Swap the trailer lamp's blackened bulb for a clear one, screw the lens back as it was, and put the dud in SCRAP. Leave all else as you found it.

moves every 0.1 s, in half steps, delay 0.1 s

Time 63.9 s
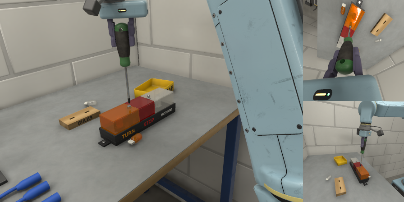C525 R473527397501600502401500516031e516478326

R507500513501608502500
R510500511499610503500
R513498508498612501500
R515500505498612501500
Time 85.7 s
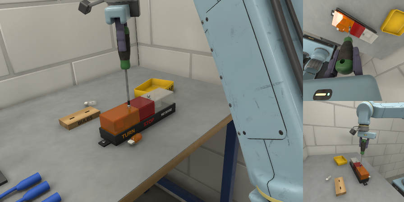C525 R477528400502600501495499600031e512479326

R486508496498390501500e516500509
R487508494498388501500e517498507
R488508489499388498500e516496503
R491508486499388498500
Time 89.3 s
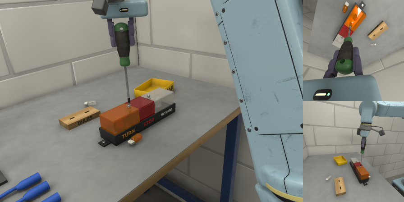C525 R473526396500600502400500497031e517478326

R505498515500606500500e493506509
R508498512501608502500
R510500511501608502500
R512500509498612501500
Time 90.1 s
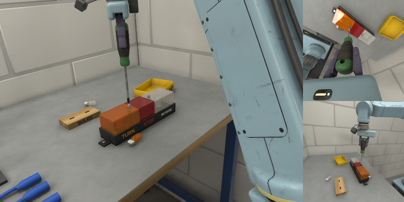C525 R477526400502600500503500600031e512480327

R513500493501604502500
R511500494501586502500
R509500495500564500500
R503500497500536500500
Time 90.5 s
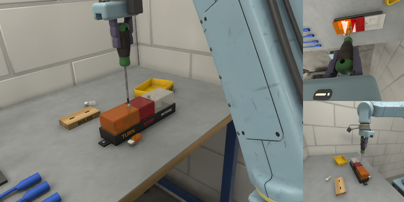C525 R479526399501600499567500574031e511479324

hold
hold
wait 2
R500502500500498500500
R500506500500496500500
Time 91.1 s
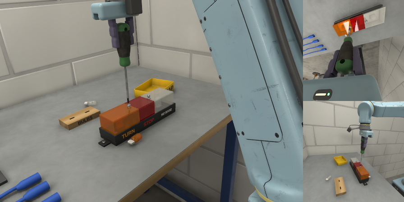C525 R480526399501600499574500567031e511478324

R500510500500496500500
R498512501500492500500
R497508503500472500500
R494506506500450500500
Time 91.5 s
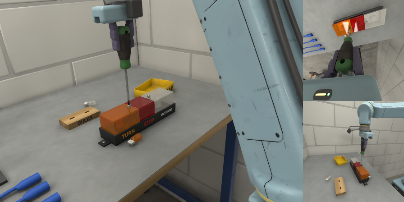C525 R479528399501600499570500572031e511478324

R490506508500422500500
R487506507500402500500
R484506503500392500500
R484506502500388500500
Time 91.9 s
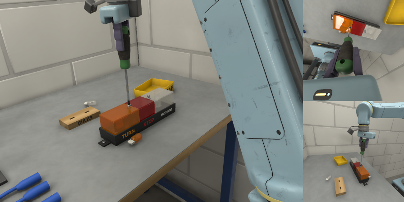C525 R477528400502600500516500599031e512479326

R483506500500388500500
R486506496500390500500
R487506492500388500500e517498507
R488506489500390500500
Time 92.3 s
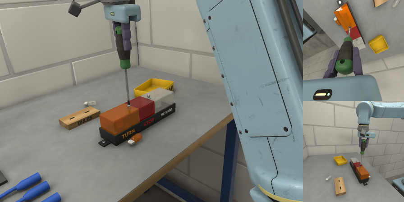C525 R474528399501600502438500578031e513479327

R490506489500388500500
R493506487499388498500
R497506486499390498500
R499506485500392500500
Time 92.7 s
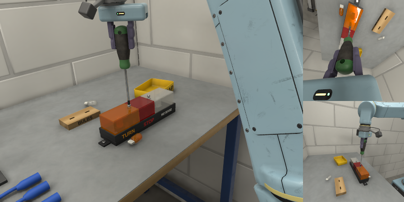C525 R472528397500600502400500508031e517478327

R502506487500392500500
R504506488500394500500
R509506488500394500500
R511506490500394500500
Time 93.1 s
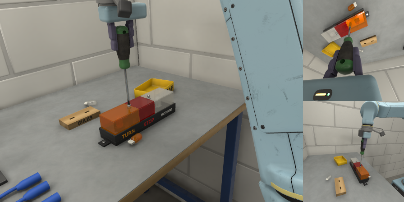C525 R473528394499600502425500434031e520477326

R512506492499398498500
R513506495499398498500
R514506497499400498500e522500507
R515506501500398500500
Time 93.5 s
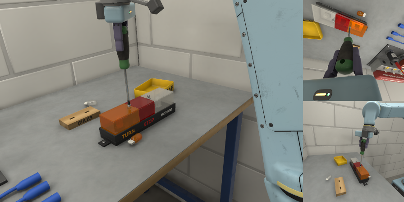C525 R476528392498600501490501400031e524476325

R514506504500398500500
R513506506499402498500
R509506507499420498500
R508506506500444500500
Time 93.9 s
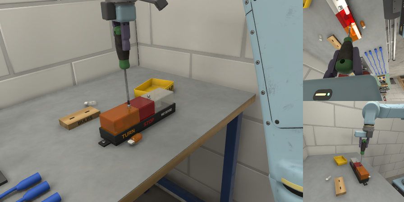C525 R478528393499600499558500419031e527477327

R503506503500468500500
hold
hold
hold
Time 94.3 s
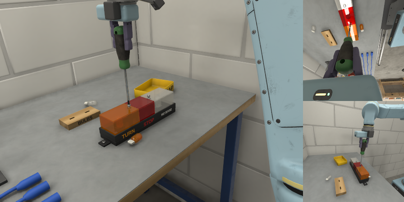C525 R479528393499600499573500432031e528477328

hold
R501504502
R501500502
R503492501502500499500
R507486502505502496500
R518484504514506487500
R530492507524510477500
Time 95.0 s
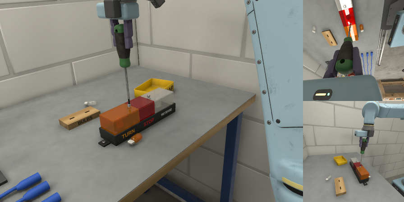C525 R480527393500600500573500432031e528477327

R545508508535512467500
R556522508541512460500
R563532505542510458500
R569538503541506460500
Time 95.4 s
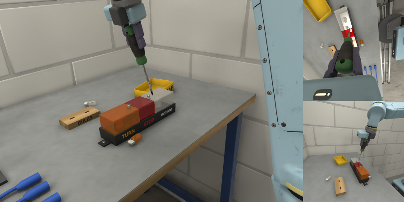C525 R489528395523595523567501426031e527473319

R572546500537498466500
R573552496533492467500
R571560492528486471500
R566564490523482475500
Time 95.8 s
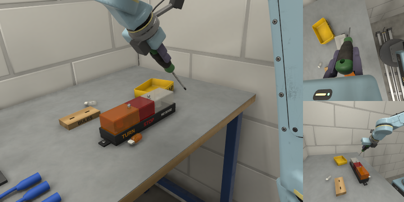C525 R504537395546575547568504427031e528471310

R561568487519482476500
R549572487515482478506
R529568486510486486500
R513562483506492492500
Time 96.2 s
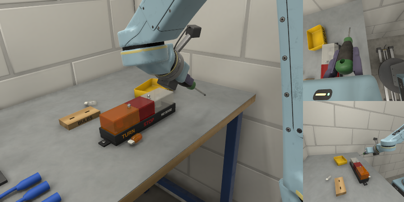C525 R517552393550558564578501437031e529470309

R498556482e491512541
R488554483502500499500
R488556483
R486560484
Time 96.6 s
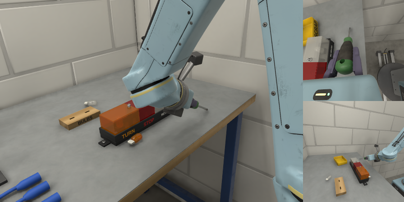C525 R518565389550554567580500440032e527473317

R490560489
R495556491
R496546495
R499534496
